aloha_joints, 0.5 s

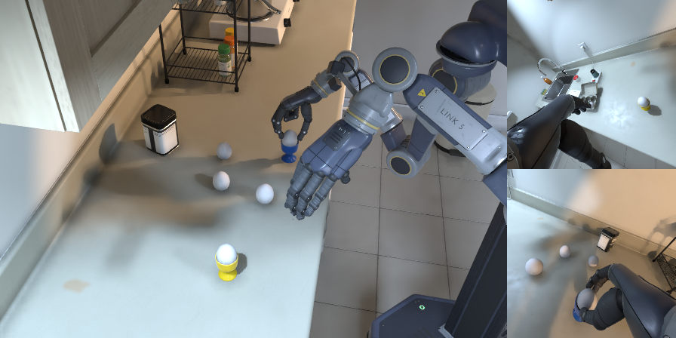R joints 87 18 -15 114 41 -97 -6, 317 -503 84, 30 22 -93, 75 -65 9, 35, tips 15 21 124, 23 71 125, 6 72 125, -10 42 56, -22 42 51. L joints -10 105 -69 55 56 -98 58, 566 -102 330, 0 0 -100, -100 0 0, 96, tips 15 12 123, 21 -106 124, 4 -106 125, -13 -107 122, -28 -104 102. Torso joints 630. Camera 1012 372 952, -41 -62 -67, -84 55 0
[-0.182, 1.831, -1.207, 0.968, 0.985, -1.718, 1.019, 1.00, 0.015, 0.012, 0.123, 0.021, -0.106, 0.124, 0.004, -0.106, 0.125, -0.013, -0.107, 0.122, -0.028, -0.104, 0.102, 1.512, 0.321, -0.255, 1.984, 0.711, -1.685, -0.112, 0.36, 0.015, 0.021, 0.124, 0.023, 0.071, 0.125, 0.006, 0.072, 0.125, -0.010, 0.042, 0.056, -0.022, 0.042, 0.051, 0.630]

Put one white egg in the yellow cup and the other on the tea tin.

[-0.181, 1.831, -1.207, 0.968, 0.986, -1.719, 1.020, 1.00, 0.015, 0.012, 0.123, 0.021, -0.106, 0.124, 0.004, -0.106, 0.125, -0.013, -0.107, 0.122, -0.028, -0.104, 0.102, 1.507, 0.349, -0.252, 1.990, 0.719, -1.712, -0.085, 0.21, 0.016, 0.030, 0.123, 0.023, 0.066, 0.124, 0.006, 0.068, 0.124, -0.011, 0.042, 0.056, -0.021, 0.041, 0.052, 0.630]
